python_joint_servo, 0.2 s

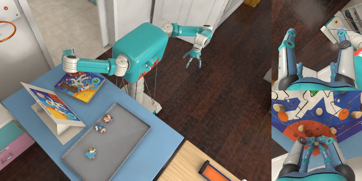R joints 88 140 114 99 -105 -61 -54, -357 -396 38, -1 0 -100, -94 -34 1, 7, tips 0 -10 123, 10 0 123, 0 10 123, -11 0 123. L joints 81 59 -43 122 -75 110 -7, 368 205 211, 0 0 -100, 0 -100 0, 126, tips 0 73 123, 73 0 123, 0 -73 123, -73 0 123. Torso joints 327. Base. Camera 677 -901 1277, -35 46 -82, 76 65 5
right.servo_j([1.532, 2.442, 1.986, 1.735, -1.833, -1.057, -0.939])
right.gripper.move(0.007)
right.move_thumb(0.000, -0.010, 0.123)
right.move_index(0.010, 0.000, 0.123)
right.move_middle(0.000, 0.010, 0.123)
right.move_ring(-0.011, 0.000, 0.123)
left.servo_j([1.413, 1.025, -0.749, 2.127, -1.305, 1.928, -0.123])
left.gripper.move(0.126)
left.move_thumb(0.000, 0.073, 0.123)
left.move_index(0.073, 0.000, 0.123)
left.move_middle(0.000, -0.073, 0.123)
left.move_ring(-0.073, 0.000, 0.123)
torso.move(0.327)
base.move(0.000, 0.000, 0.000)

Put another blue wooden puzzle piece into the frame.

right.servo_j([1.534, 2.443, 1.987, 1.734, -1.835, -1.057, -0.937])
right.gripper.move(0.009)
right.move_thumb(0.000, -0.013, 0.123)
right.move_index(0.012, 0.000, 0.123)
right.move_middle(0.000, 0.012, 0.123)
right.move_ring(-0.013, 0.000, 0.123)
